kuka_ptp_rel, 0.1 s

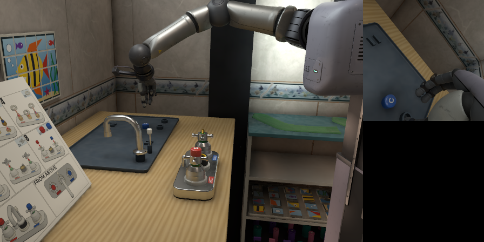R joints 109 43 39 71 88 83 -48, 525 -392 107, -1 1 -100, -30 -96 -1, 33, tips 12 16 104, 20 62 105, 5 62 105, -8 34 55. Torso joints 825. Base. Camera 544 784 396, -12 -95 -29, -99 12 1

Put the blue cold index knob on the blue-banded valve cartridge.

PTP_REL {A1 -1.82, A2 -0.49, A3 -0.10, A4 -1.41, A5 -0.26, A6 -1.58, A7 -0.26}
GRIP(33.0)
